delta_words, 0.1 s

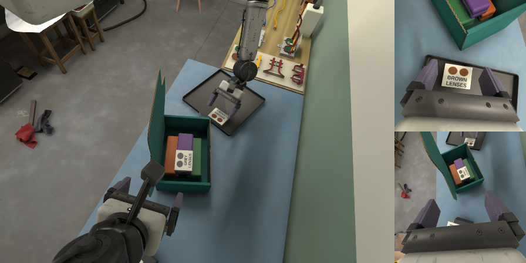R -56 406 104, 19 70 69, 96 0 -27, 94. L 144 655 513, -44 70 -55, -78 0 63, 87. Base. Camera 723, 7 85 53, 100 -8 0

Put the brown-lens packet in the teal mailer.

R right 0 L right 1 down 6 away 4 cw 1 B500500500
